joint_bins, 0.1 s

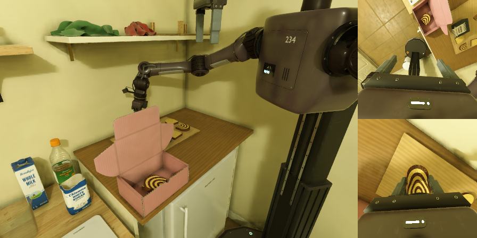R joints 52 48 -39 48 -73 -32 89, 594 -489 1028, 20 -7 -98, -31 -95 0, 58. L joints 169 6 -126 100 -47 73 -172, 376 -7 1460, 0 0 -100, 0 -100 0, 110. Torso joints 937. Base. Camera 563 527 1472, -19 -89 -41, -98 20 0

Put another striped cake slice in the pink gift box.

114 136 133 155 122 128 150 135 128 128 128 128 128 128 128 255 128 128 128 128
